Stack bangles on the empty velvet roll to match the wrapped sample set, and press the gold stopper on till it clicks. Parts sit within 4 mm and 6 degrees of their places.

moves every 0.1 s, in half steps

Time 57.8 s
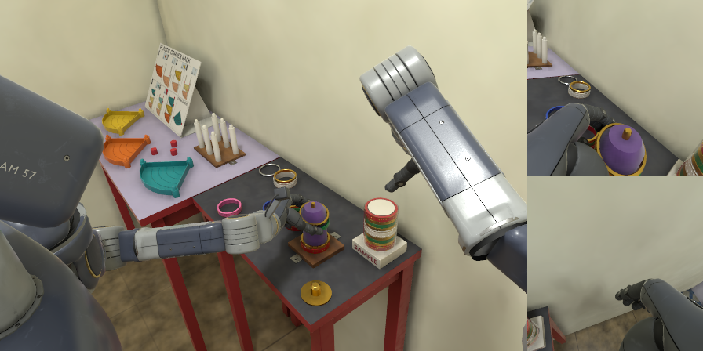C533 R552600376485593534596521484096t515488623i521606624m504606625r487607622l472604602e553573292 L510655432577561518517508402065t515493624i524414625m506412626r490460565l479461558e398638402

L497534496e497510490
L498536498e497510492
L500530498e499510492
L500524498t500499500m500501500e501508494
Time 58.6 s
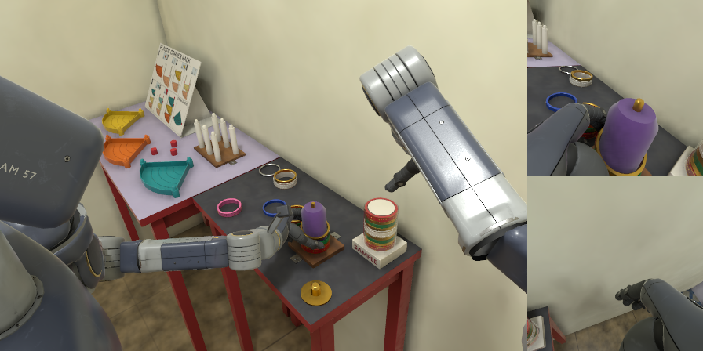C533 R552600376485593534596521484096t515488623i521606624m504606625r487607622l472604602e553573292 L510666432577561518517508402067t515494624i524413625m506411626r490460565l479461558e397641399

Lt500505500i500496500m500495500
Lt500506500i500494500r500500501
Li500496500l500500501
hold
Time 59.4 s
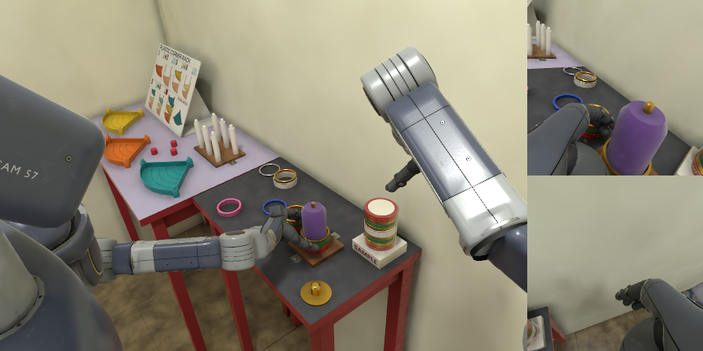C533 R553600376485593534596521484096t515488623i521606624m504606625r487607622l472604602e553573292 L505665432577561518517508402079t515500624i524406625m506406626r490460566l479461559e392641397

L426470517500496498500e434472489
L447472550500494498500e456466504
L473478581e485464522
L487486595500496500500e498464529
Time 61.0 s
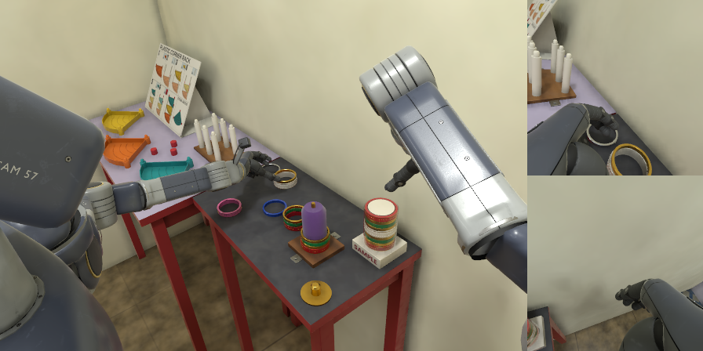C533 R552600376485593534596521484096t515488623i521606624m504606625r487607622l472604602e553573292 L485662501575560528529508405079t515500624i524406625m506406626r490460566l479461559e396617413

Le511496505
hold
hold
hold
hold
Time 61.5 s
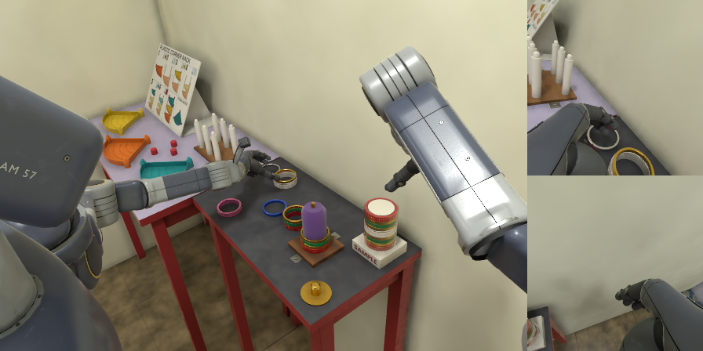C533 R552600376485593534596521484096t515488623i521606624m504606625r487607622l472604602e553573292 L485663503575560529530508405079t515500624i524406625m506406626r490460566l479461559e396617413

hold
L499498496
hold
L499498496
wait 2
L517512504
L534528509
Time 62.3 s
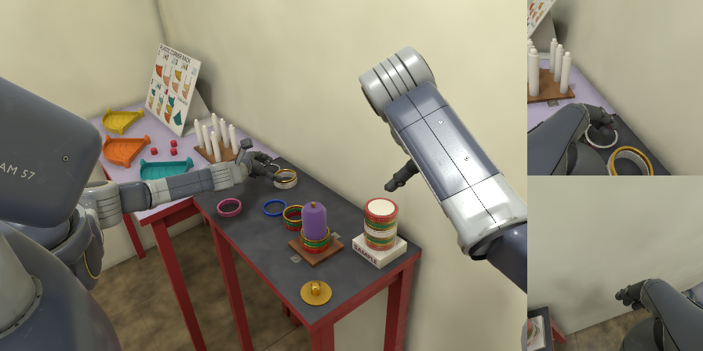C533 R552600376485593534596521484096t515488623i521606624m504606625r487607622l472604602e553573292 L487665503575559529530508405079t515500624i524406625m506406626r490460566l479461559e398618414

L540536510
L534536509
L523530505
L512522500
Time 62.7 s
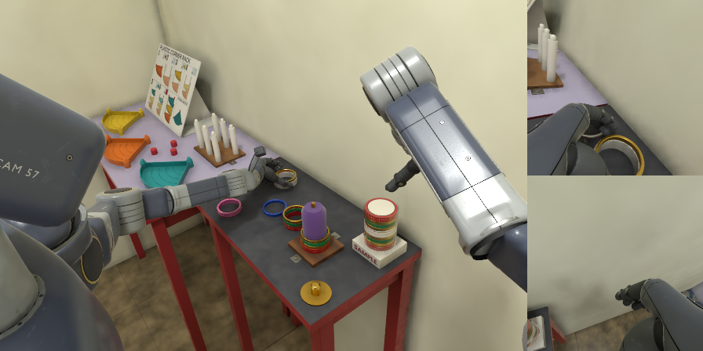C533 R553600376485593534596521484096t515488623i521606624m504606625r487607622l472604602e553573292 L494673506575560529530508405079t515500624i524406625m506406626r490460566l479461559e409623413

L504510499500498500500
L502502498
hold
Lt500495500i500505500m500504500
Lt500494500i500506500m500505500
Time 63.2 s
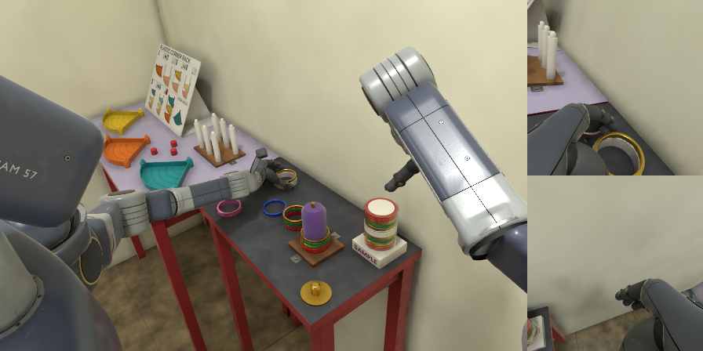C533 R552600376485593534596521484096t515488623i521606624m504606625r487607622l472604602e553573292 L494674506575560529530508405079t515500624i524406625m506406626r490460566l479461559e411624413

hold
Lm500501499
Lt500493500i500504500m500503499r500500499l500500499
Lt500488500i500506500m500506499r500500497l500500497
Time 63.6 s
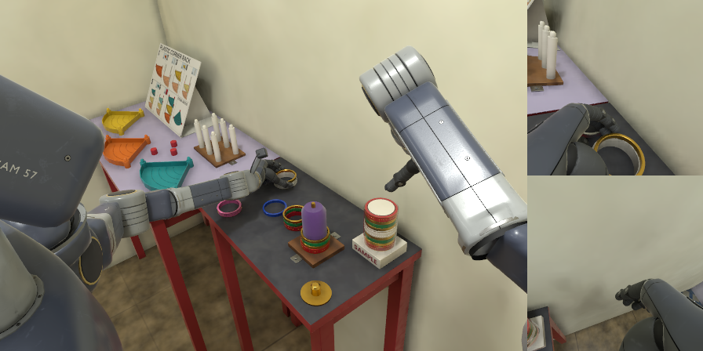C533 R552600376485593534596521484096t515488623i521606624m504606625r487607622l472604602e553573292 L494674506575560529530508405066t515493624i524413625m506411625r490460565l479461559e411624413

Lt501488500i500506500l501500497
Lt501491500m500506500r500500497
Lt500494500i500504500m500505500r500500497l501499498
Lt500495500i499503500m500504500l500500498
Lt500496500i499502500m500503500r500499498l500499498
L499496496t500497500
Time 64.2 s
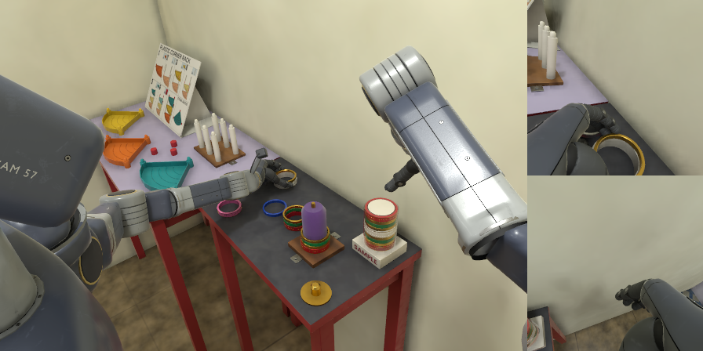C533 R552600376485593534596521484096t515488623i521606624m504606625r487607622l472604602e553573292 L494674506575560529531508405066t515493624i523414625m506411625r490459560l479460554e411624413

Li500501500m500502500r500499501l500500501
Lt500497500r500500502
L500496498t500497500l500501502
Lt500498500r500500502l500500502
hold
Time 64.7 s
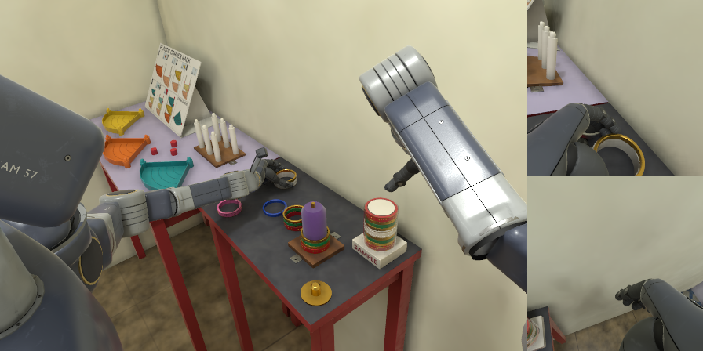C533 R552600376485593534596521484096t515488623i521606624m504606625r487607622l472604602e553573292 L494674506575560529531508405066t515494624i524414625m506411625r490459562l478461556e411624413

L499492496r500500502
L499484496l501500501
L502470486
L505456463500502500500t501498500
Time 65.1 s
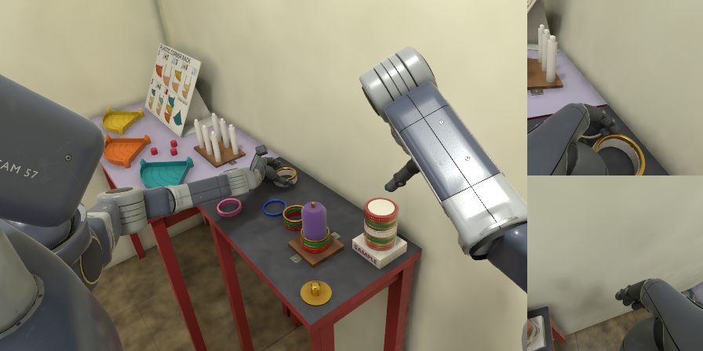C533 R552600376485593534596521484096t515488623i521606624m504606625r487607622l472604602e553573292 L494671505575560529531508405067t515494624i524414625m506412625r490459564l479460558e409623413

L510444440500504500500e456480502
L515440421500506500500e456482500
L519440406500506500500e459486498
L521438404500506500500e467488497
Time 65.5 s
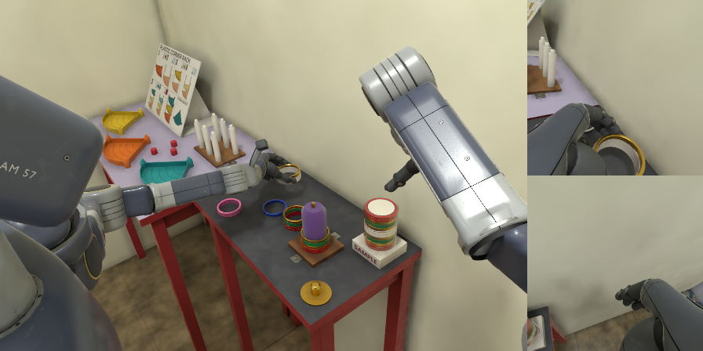C533 R552600376485593534596521484096t515488623i521606624m504606625r487607622l472604602e553573292 L497658490576560527528508404067t515495624i524414625m506412625r490459564l479460558e398620413

L521438404500506500500m500501500e476486499
L521438404500506500500e482484501
L521440404500506500500e490484503
L521438404500506500500e497484505
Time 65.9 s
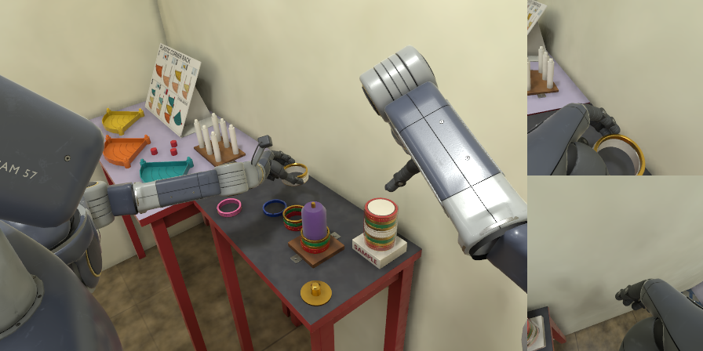C533 R552600376485593534596521484096t515488623i521606624m504606625r487607622l472604602e553573292 L502645469576560524524508403067t515495624i524414625m506412625r490459564l479460558e393616413

L521440404500506500500e503482508
L520440402500506500500e512480510
L522454398500506500500e520490509
L523472396500506500500e527500508
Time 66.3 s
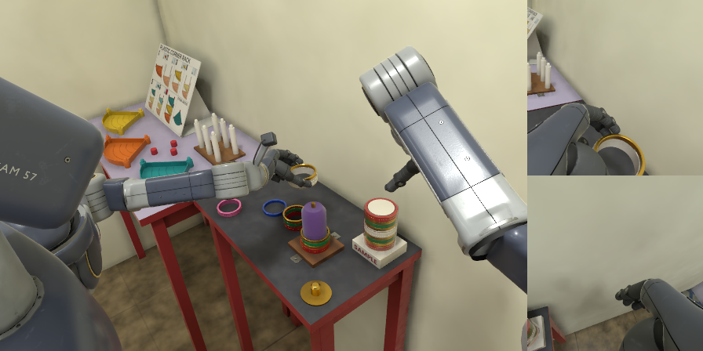C533 R552600376485593534596521484096t515488623i521606624m504606625r487607622l472604602e553573292 L505635451577560522521508403067t515495624i524414625m506412625r490459564l479460558e395613414

L521490406500506500500e531508506
L518506425500506500500e529514502
L511510452e518512501
hold
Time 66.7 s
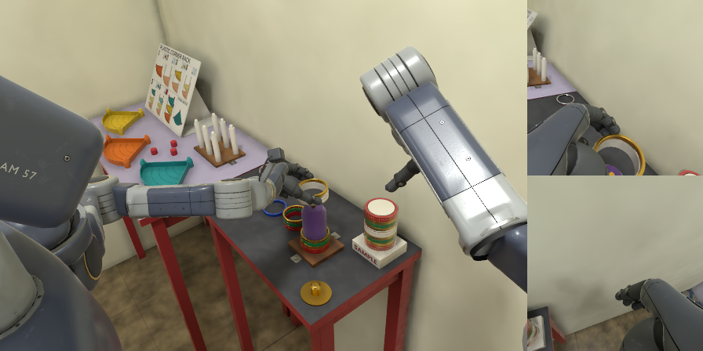C533 R553600376485593534596521484096t515488623i521606624m504606625r487607622l472604602e553573292 L510634433578560518517508402067t515495624i524414625m506412625r490459564l479460558e400616415

hold
L498498498
hold
L500508498
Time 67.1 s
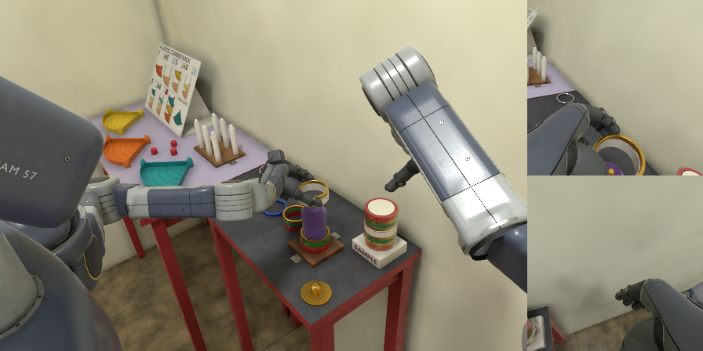C533 R552600376485593534596521484096t515488623i521606624m504606625r487607622l472604602e553573292 L510634432578560518517508402067t515495624i524414625m506412625r490459564l479460558e400616415

L500526498
L498536498
L498536498e497518492
L498534498e499514494
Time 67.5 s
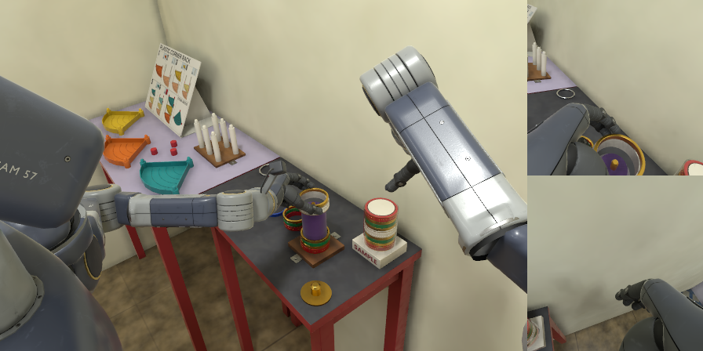C533 R552600376485593534596521484096t515488623i521606624m504606625r487607622l472604602e553573292 L510641433578560518517508402067t515495624i524414625m506412625r490459564l479460558e399620413

L498534498e499516492
L500534498e499518492
L500532498e501518492
L499538496e501518492
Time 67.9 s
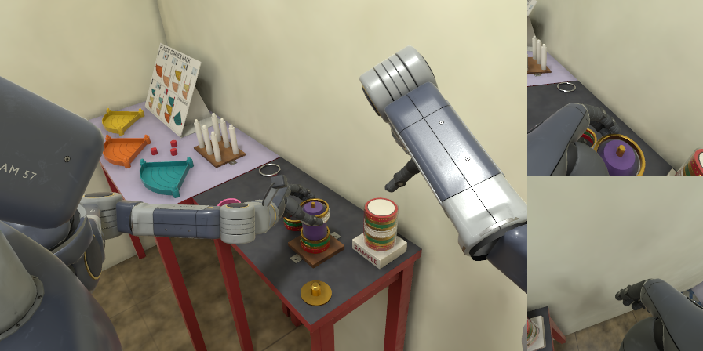C533 R552600376485593534596521484096t515488623i521606624m504606625r487607622l472604602e553573292 L510649433578560518517508402067t515495624i524414625m506412625r490459564l479460558e398623411

L498546498e501520490
L500542498
L500530498
L497518496t500499500i500501500m500501500
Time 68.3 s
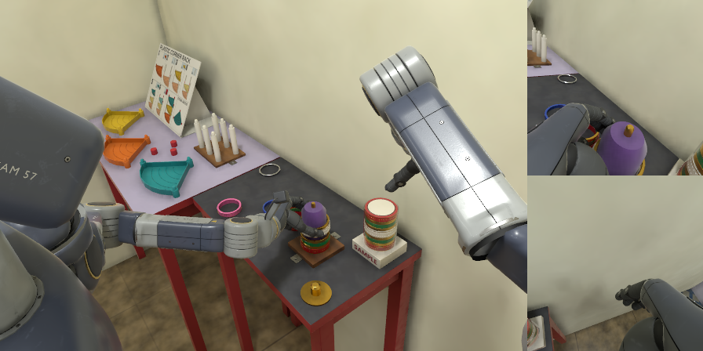C533 R552600376485593534596521484096t515488623i521606624m504606625r487607622l472604602e553573292 L510658433578560518517508402067t515494624i524414625m506412625r490459564l479460558e398628409

L498510498t501500500i500501500m500501500
L500506498t500502500i500498500m500498500
Lt500503500i500497500m500497500
Lt500504500i500495500m500495500
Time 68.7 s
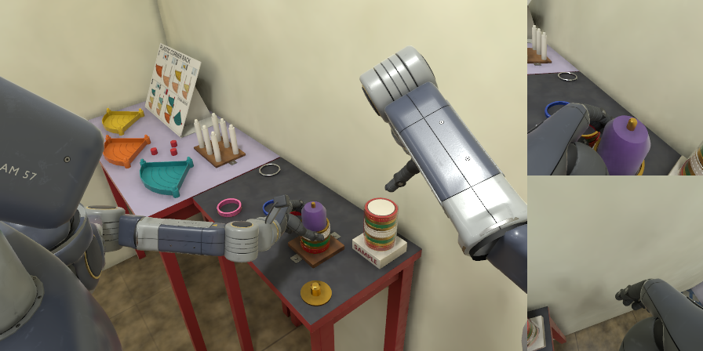C533 R552600376485593534596521484096t515488623i521606624m504606625r487607622l472604602e553573292 L510660433578560518517508402070t515496624i524413625m506410625r490459564l479460558e398629408

Lt500505500i500493500m500495500r500500501
Lt500503500i500495500m500498500l500500501
hold
L487496496r500500501
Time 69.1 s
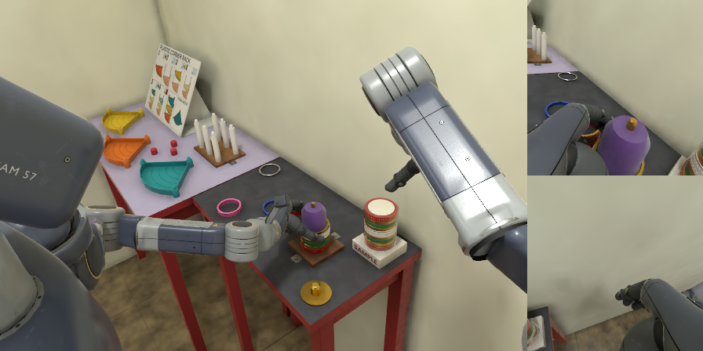C533 R552600376485593534596521484096t515488623i521606624m504606625r487607622l472604602e553573292 L510660433578560518517508402079t515501624i524406625m506406625r490459565l479460558e398629408

L469492492500498500500l500501501e475494495
L446486492500494500500e456492490
L426482490500494500500e439488482
L429488512500492500500e441484482
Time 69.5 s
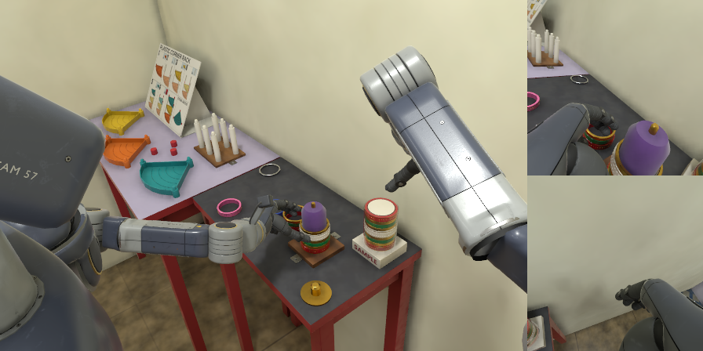C533 R553600376485593534596521484096t515488623i521606624m504606625r487607622l472604602e553573292 L499657431577560521520508402079t515501624i524406625m506406625r490459566l479461559e388627406

L455500551500490502500e467484493
L479512578500490502500e490486503
L486516585500490502500e499490506
L486514571500492500500e503492506
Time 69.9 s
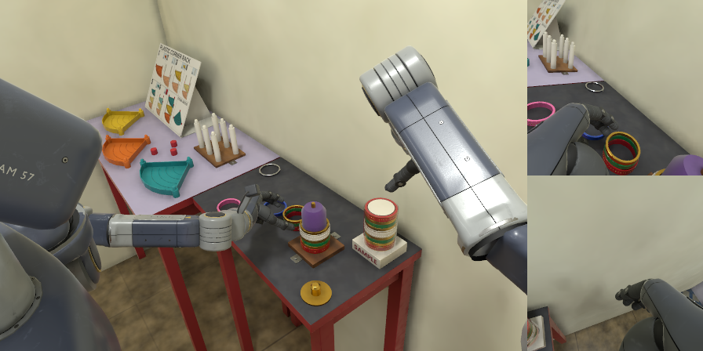C533 R553600376485593534596521484096t515488623i521606624m504606625r487607622l472604602e553573292 L492659446575561526527508404079t515501624i524406625m506406625r490459566l479461559e384624405

L487510550500494500500
L490504528500494500500
L495500509
hold
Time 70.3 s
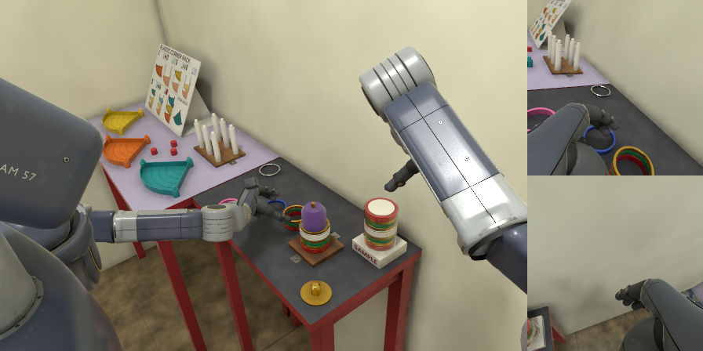C533 R552600376485593534596521484096t515488623i521606624m504606625r487607622l472604602e553573292 L490661454574561529530508405079t515501624i524406625m506406625r490459566l479461559e384624405

L502498498
hold
L508506501
L523522509
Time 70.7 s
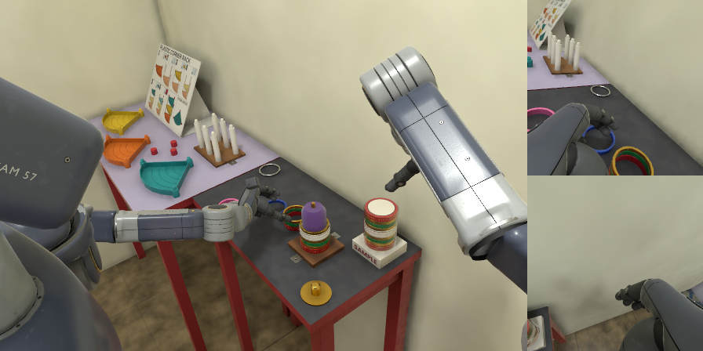C533 R552600376485593534596521484096t515488623i521606624m504606625r487607622l472604602e553573292 L491662454574561529531508405079t515501624i524406625m506406625r490459566l479461559e385624405

L536532511
L536536511e544516508
L530534510e537512507
L519530505
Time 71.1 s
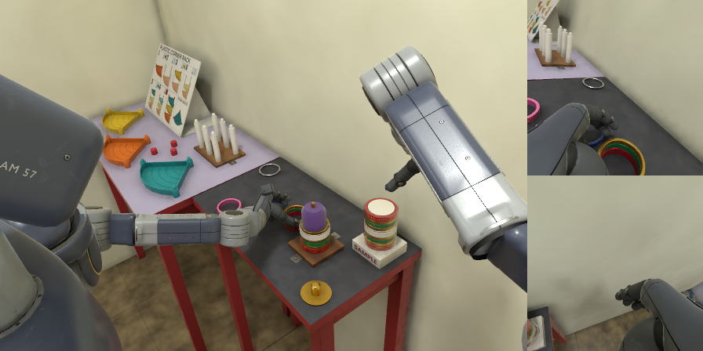C533 R553600376485593534596521484096t515488623i521606624m504606625r487607622l472604602e553573292 L498670457574561529530508405079t515501624i524406625m506406625r490459566l479461559e393628407

L510518503
hold
hold
Lt500494500i500505500m500504500
